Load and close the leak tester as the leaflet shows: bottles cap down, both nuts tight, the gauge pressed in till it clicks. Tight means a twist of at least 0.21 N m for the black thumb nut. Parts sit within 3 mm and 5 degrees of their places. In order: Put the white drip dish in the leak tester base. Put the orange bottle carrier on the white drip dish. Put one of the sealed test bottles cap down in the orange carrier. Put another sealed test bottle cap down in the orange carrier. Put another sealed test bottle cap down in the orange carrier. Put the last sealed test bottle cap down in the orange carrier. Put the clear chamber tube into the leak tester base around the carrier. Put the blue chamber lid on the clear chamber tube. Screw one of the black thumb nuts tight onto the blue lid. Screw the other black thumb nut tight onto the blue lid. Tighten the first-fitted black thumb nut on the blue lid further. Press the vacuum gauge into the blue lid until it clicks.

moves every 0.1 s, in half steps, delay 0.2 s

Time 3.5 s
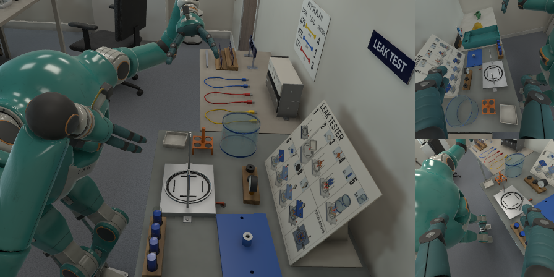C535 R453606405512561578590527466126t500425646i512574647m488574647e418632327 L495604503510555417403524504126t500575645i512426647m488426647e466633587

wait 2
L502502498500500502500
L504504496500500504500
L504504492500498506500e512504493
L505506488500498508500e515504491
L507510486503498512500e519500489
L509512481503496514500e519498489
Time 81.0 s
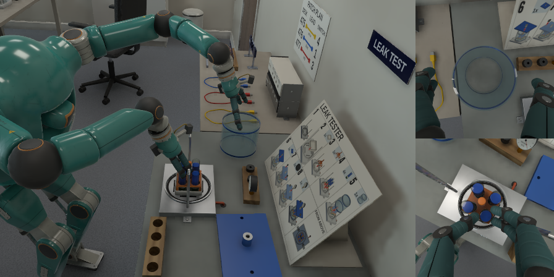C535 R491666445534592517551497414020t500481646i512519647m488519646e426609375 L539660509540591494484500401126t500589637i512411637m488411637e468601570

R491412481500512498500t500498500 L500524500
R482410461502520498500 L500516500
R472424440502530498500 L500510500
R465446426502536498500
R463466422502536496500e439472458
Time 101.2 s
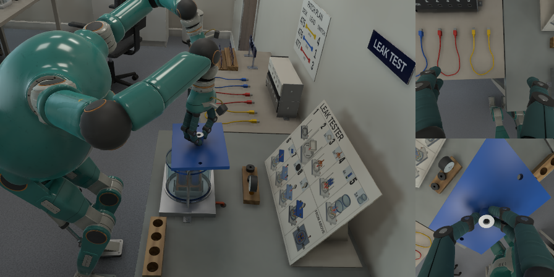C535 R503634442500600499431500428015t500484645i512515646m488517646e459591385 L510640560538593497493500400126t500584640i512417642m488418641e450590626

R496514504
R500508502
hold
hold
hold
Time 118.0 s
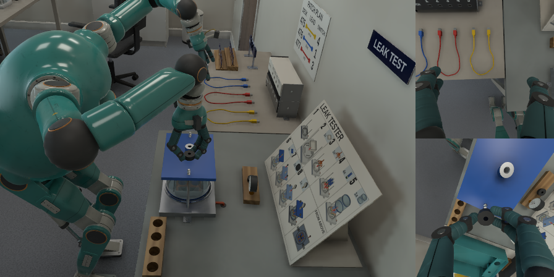C535 R496638428501600501586499550020t500481645i512518646m488519646e445595375 L510640560538593497493500400126t500584640i512417642m488418641e450590626

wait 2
R500502500
R500506500
R500510500
R500512500
R500512500
R500512500
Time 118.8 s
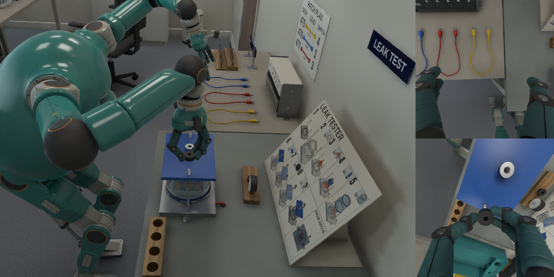C535 R496639428501600501586499550020t500481645i512518646m488519646e445596374 L510640560538593497493500400126t500584640i512417642m488418641e450590626

R500512500
R500510500
R500510500
R500510500
R500512500
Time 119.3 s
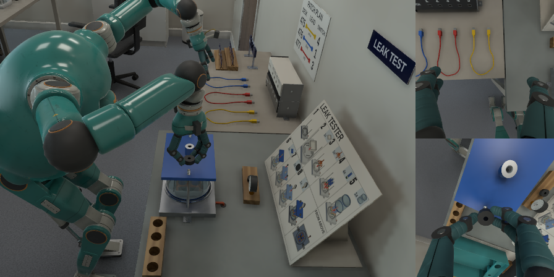C535 R496642428501600501586499550020t500481645i512518646m488519646e445596374 L510640560538593497493500400126t500584640i512417642m488418641e450590626

R500512500
R500512500
R500510500
R500510500
R500510500
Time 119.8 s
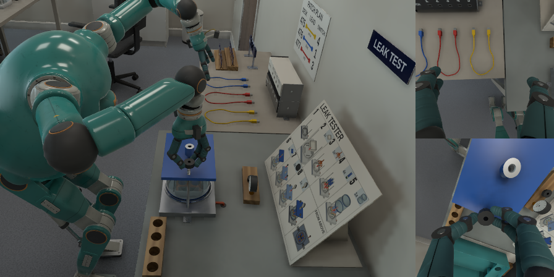C535 R496645428501600501586499550020t500481645i512518646m488519646e445597374 L510640560538593497493500400126t500584640i512417642m488418641e450590626

R500512500
R500512500
R500500500
hold
hold
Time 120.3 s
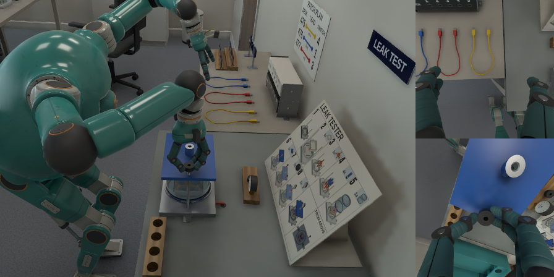C535 R496648428501600500587499550020t500481645i512518646m488519646e445598374 L510640560538593497493500400126t500584640i512417642m488418641e450590626

hold
hold
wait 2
R500502500
R500506500
R498510500
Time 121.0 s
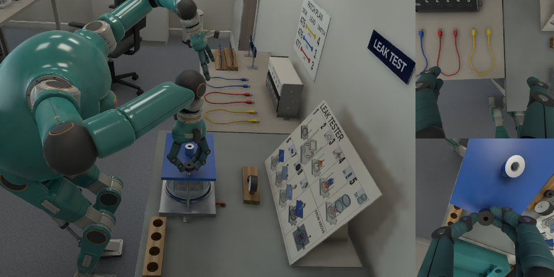C535 R496648428501600501587499550020t500481645i512518646m488519646e445598374 L510640560538593497493500400126t500584640i512417642m488418641e450590626

R498512500
R500508500
hold
hold
R500500502500510500500
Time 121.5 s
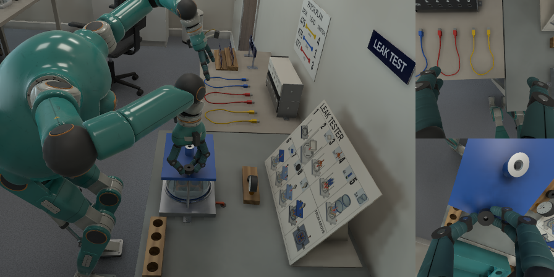C535 R496650428501600500587499550020t500481645i512518646m488519646e444598373 L510640560538593497493500400126t500584640i512417642m488418641e450590626

R502500502500528500500
R502500502500564500500
R502500502502596500500
R502500500502610500500
R502500500500614500500
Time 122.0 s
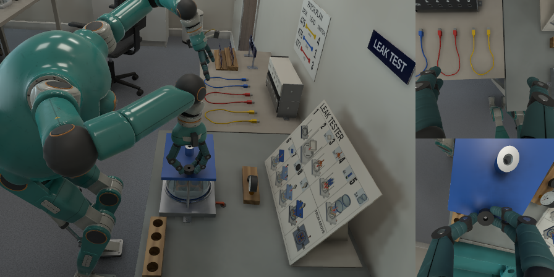C535 R496650428500600500596499527020t500481645i512517646m488519646e445598374 L510640560538593497493500400126t500584640i512417642m488418641e450590626

R502500500500616500500e500494502
R500500500500614500500
R500500500500614498500
R500500498500614500500
R500498498500614500500
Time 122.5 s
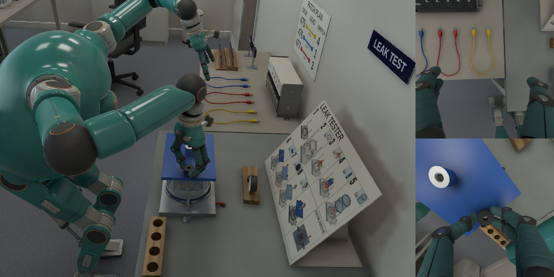C535 R497650428500600501578500437020t500481645i512517646m488518646e445598374 L510640560538593497493500400126t500584640i512417642m488418641e450590626

R500500500500616500500e498492500
R498500500500614500500
R498498500500614500500
R498500500500614500500
R496500500502614500500
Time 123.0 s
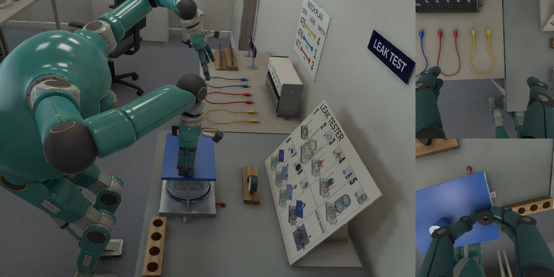C535 R497650428501600501470501405020t500481645i512517646m488518646e445597374 L510640560538593497493500400126t500584640i512417642m488418641e450590626

R496498500502614500500
R496498500500614500500e498492502
R496500502500614500500
R496498502500614500500
R498498502502614500500
